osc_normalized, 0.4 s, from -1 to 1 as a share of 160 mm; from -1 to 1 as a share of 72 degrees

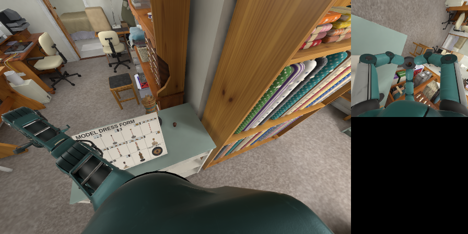R 628 405 1003, 63 16 -76, 78 -21 59, 25, tips 0 -22 136, 17 10 136, -18 10 136. Base. Head -24 52. Camera 98 -30 1543, 56 -25 -79, -41 -91 0

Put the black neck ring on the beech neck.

[0.417, -0.442, 0.145, -0.169, -0.128, 0.281, 0.86, 0.000, 0.000, 0.000, 0.000, 0.000, 0.000, 0.000, 0.000, 0.000, 0.000, 0.000, 0.000, 0.000, 0.000]
